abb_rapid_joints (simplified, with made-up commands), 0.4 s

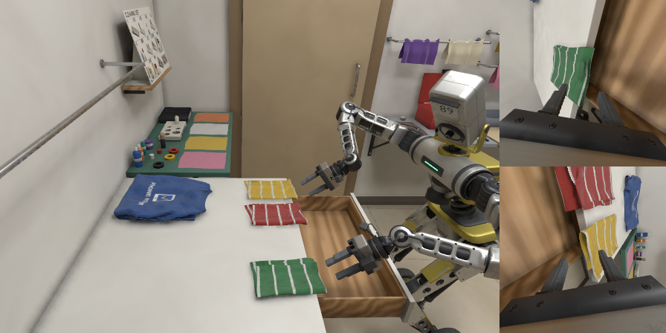R joints 110 37 -121 121 38 -73 17, 522 -157 807, 80 -11 -60, 59 -7 80, 58. L joints 83 66 -89 107 45 -44 -37, 586 290 811, 81 -10 -58, -57 8 -82, 56. Torso joints 217. Base. Camera 960 928 1526, -15 -87 -48, -99 16 2
T_ROB_R: MoveAbsJ [110.4,37.4,-121.4,121.5,37.8,-73.1,17.4], v10, fine, tool0;
T_ROB_R: g_MoveTo 57.8;
T_ROB_L: MoveAbsJ [83.5,66.0,-89.3,106.9,45.2,-44.0,-37.3], v10, fine, tool0;
T_ROB_L: g_MoveTo 56.3;
Set_torso [217.1];
Set_base [0.0,0.0,0.0];

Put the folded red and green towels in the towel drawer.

T_ROB_R: MoveAbsJ [109.4,37.8,-121.7,120.5,35.7,-72.1,18.0], v20, fine, tool0;
T_ROB_L: MoveAbsJ [82.8,65.7,-89.2,106.8,43.7,-43.4,-36.3], v10, fine, tool0;
Set_base [-0.1,0.0,0.0];
